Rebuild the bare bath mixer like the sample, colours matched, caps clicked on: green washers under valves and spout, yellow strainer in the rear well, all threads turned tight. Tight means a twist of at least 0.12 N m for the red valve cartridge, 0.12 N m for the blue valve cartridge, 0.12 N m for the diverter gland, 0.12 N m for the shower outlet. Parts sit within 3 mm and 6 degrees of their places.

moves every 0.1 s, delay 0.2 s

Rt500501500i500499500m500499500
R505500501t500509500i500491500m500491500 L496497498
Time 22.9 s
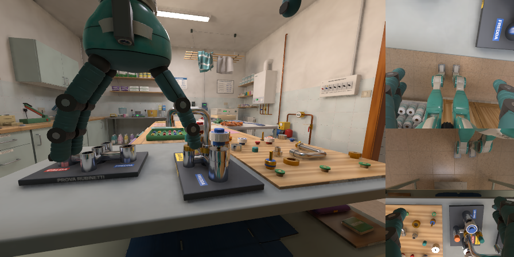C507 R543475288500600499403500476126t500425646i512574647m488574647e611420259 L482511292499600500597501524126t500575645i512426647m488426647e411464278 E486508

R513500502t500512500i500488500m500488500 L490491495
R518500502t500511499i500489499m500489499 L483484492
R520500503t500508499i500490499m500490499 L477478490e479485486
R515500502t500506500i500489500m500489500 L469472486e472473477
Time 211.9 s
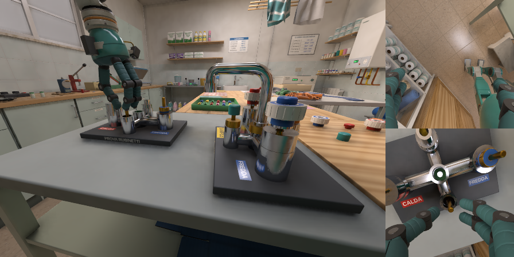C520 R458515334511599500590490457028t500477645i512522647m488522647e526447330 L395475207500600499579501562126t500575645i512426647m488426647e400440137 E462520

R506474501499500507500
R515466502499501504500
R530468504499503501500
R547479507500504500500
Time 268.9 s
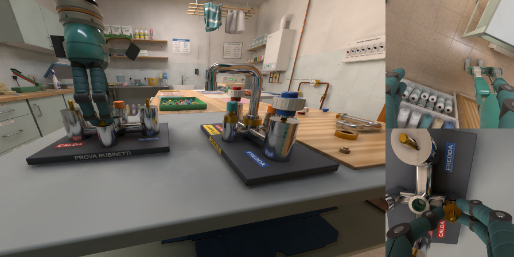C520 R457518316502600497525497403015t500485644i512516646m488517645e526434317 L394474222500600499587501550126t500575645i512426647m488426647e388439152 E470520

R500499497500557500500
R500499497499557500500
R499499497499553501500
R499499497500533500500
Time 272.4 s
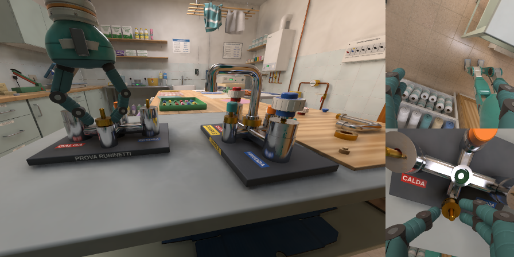C520 R457518315503600502578496562028t500477645i512522646m488522646e527443321 L394474222500600499587501550126t500575645i512426647m488426647e389440152 E470520

R501500499500443500500m500501500
R501501500501443500500
R501500500501443500500
R501499500500443500500e505505503
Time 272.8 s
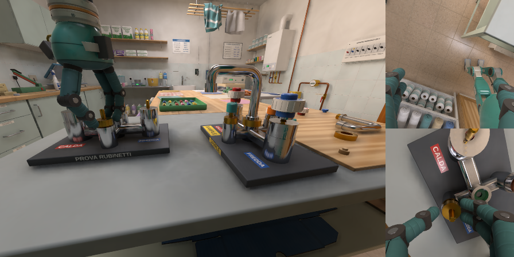C520 R457519315501600503504497600030t500476645i512523647m488523647e529446322 L394475222500600499587501550126t500575645i512426647m488426647e389440152 E470520

R501500501500444500500
R500500501500444500500
R500500501500447500500
R500500501500467500500
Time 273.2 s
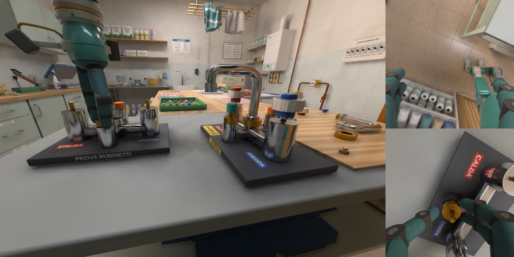C520 R457519315498600502428497569031t500476645i512523647m488524647e532449324 L394475222500600499587501550126t500575645i512426647m488426647e389440152 E470520

R500500500500488500500
hold
hold
Rt500504500i500495500m500496500
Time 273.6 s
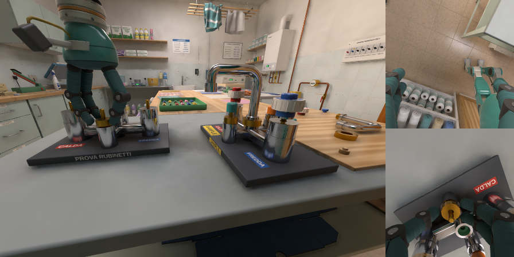C520 R457519315497600501403497525031t500476645i512523647m488524647e533452325 L394475222500600499587501550126t500575645i512426647m488426647e389440152 E470520

Rt500505500i500494500m500495500
Rt500505500i500494500m500495500
Rt500505500i500494500m500495500
Rt500505500i500494500m500499500
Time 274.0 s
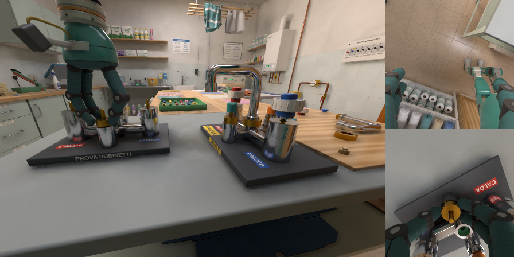C520 R457519315497600501403497525023t500480645i512519647m488520647e533452325 L394475222500600499587501550126t500575645i512426647m488426647e389440152 E470520

Rt500500499i500497500
Rt500515493i500488495m500487495
Rt500529485i500478489m500476490
R500500500500504500500t500529485i500478489
R500499500500524500500e498493498
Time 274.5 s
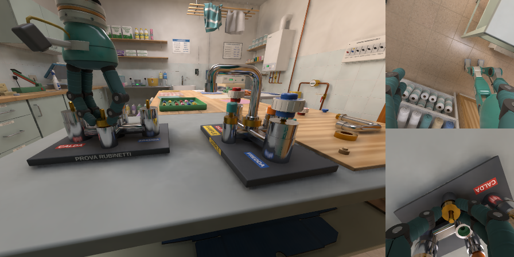C520 R457519315497600501403497525018t500482645i512515647m488519647e533452325 L394475222500600499587501550126t500575645i512426647m488426647e389440152 E470520

R500499500500545500500m500478491
R499499500500554500500
R500499500500556500500
R500499500500557500500e495491496
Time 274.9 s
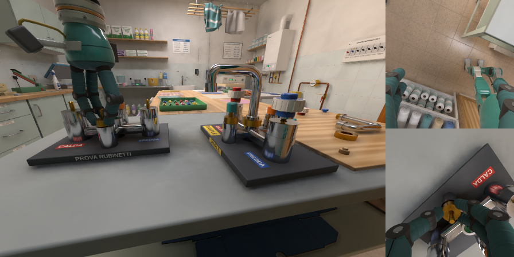C520 R457519315497600502418497556016t500483645i512514646m488518646e532450324 L394475222500600499587501550126t500575645i512426647m488426647e389440152 E470520

R500499500500557500500t500529484i500477489m500476489
R500499500499557500500t500532481i500474487m500473488
R501499500499557500500t500535478i500472485m500471486e495491496
R501499500500557500500t500536477i500470484m500469485
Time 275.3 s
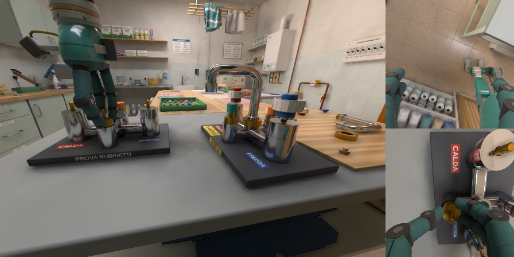C520 R457519315500600504488496599016t500483645i512514646m488517646e530447323 L394475222500600499587501550126t500575645i512426647m488426647e389440152 E470520

R501499500500557500500m500470485
R501499500499557500500
R502499499499557500500
R502499499499557500500e497491496
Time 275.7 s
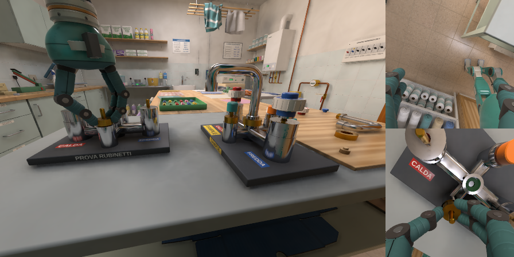C520 R456519315502600503567496574015t500484644i512514646m488517646e528444321 L394474222500600499587501550126t500575645i512426647m488426647e389440152 E470520

R502499499499557500500
R502499498500557500500
R501499498500557500500
R501499498499557500500e500490496
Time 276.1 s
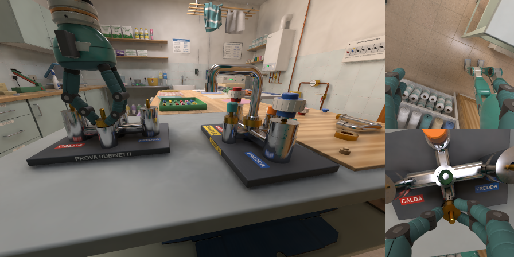C520 R457519316503600500600497498015t500484644i512514646m488517646e527441320 L393474222500600499587501550126t500575645i512426647m488426647e389440152 E470520

R501499498499557500500
R501499497499557500500
R501499497499557500500
R500499497500557500500e499485493
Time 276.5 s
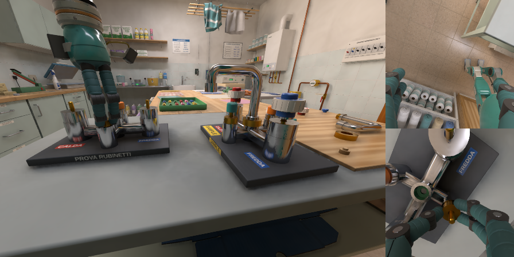C520 R457519316503600498563497423015t500484644i512514646m488517646e526437318 L394475222500600499587501550126t500575645i512426647m488426647e389440152 E470520

R500499497500557500500
R500499497500557501500
R499499497500556501500
R499499497499556500500
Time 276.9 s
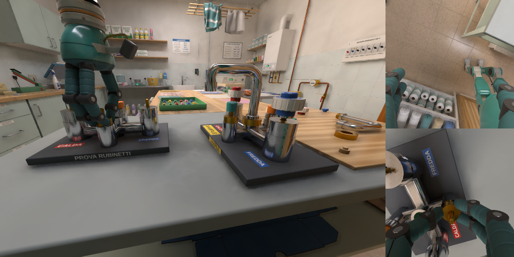C520 R457519316501600497493497400015t500484644i512514646m488517646e526432316 L394474222500600499587501550126t500575645i512426647m488426647e388440152 E470520

R499499497499553500500e495484488
R499499498500533501500
R498499498500512501500
hold
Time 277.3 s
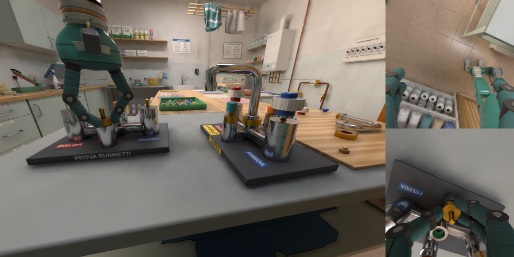C520 R458519315498600498415497447015t500484644i512514646m488517646e525426312 L394474222500600499587501550126t500575645i512426647m488426647e388440152 E470520

hold
Rt500529484i500477489m500477490
Rt500510496i500492497m500492497
Rt500499500i500501500m500501500
R499499499t500498500i500502500m500502500
Rt500498500i500503500m500503500
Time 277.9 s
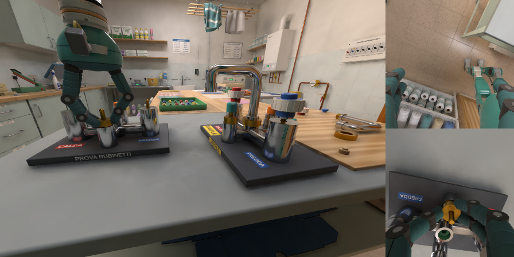C520 R457519315497600499410497456016t500483645i512514646m488517646e525425311 L394475222500600499587501550126t500575645i512426647m488426647e388440152 E470520

Rt500498500i500504500m500504500
Rt500496500i500508500m500505500
Rt500495500i500506500m500503500
Rt500497500
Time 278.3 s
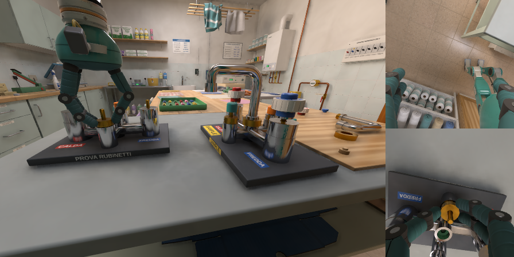C520 R457519315497600499410497456023t500479645i512517646m488520646e525425311 L394475222500600499587501550126t500575645i512426647m488426647e388440152 E470520

Rt500499500
R500500500500496499500t500501500
R500500500500477499500
R499501501500457500500
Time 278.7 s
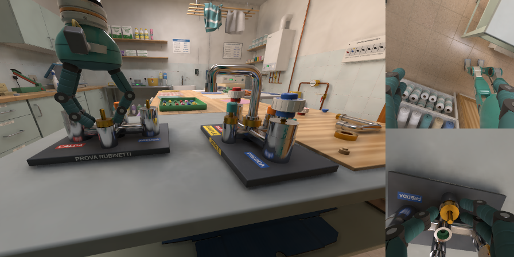C520 R457519315497600499410497456031t500475645i512523646m488523646e525425311 L394475222500600499587501550126t500575645i512426647m488426647e389440152 E470520

R499500502500447501500
R500500501501445500500
R500500500501445500500
R499500500500446500500
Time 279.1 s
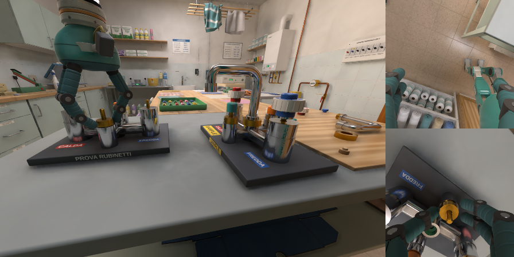C520 R457519315498600497446497416031t500476645i512523646m488523646e526430314 L394475222500600499587501550126t500575645i512426647m488426647e389440152 E470520

R499500501500446500500e500511505
R499500501500445500500
R499500499501445500500
R500501499501445500500
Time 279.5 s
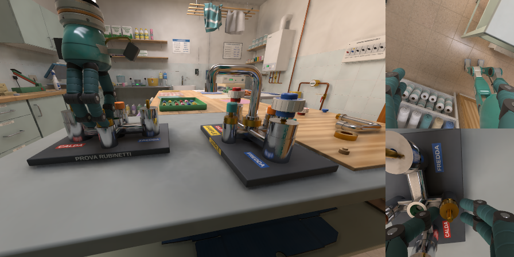C520 R457519316501600497525496403031t500476645i512523646m488523646e527435317 L394475222500600499587501550126t500575645i512426647m488426647e389440152 E470520

R500500499500445500500
R500500500500445500500e500505502
R500500500500445500500
R500500499500449500500
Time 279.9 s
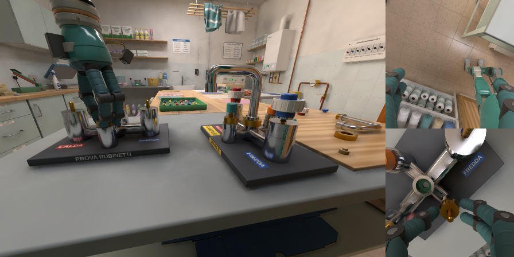C520 R457519315503600499589496454031t500476645i512523646m488523646e527440319 L394475222500600499587501550126t500575645i512426647m488426647e389440152 E470520

R500500499500469500500
R500500500501489500500
R500500500
R500500499500500500500
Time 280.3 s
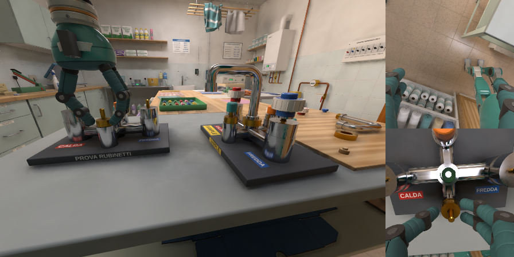C520 R457519315504600500598496520031t500476645i512523646m488523646e527442320 L394474222500600499587501550126t500575645i512426647m488426647e388440152 E470520

hold
R500500500
Rt500504500i500495500m500496500
hold
Rt500504500i500495500m500496500
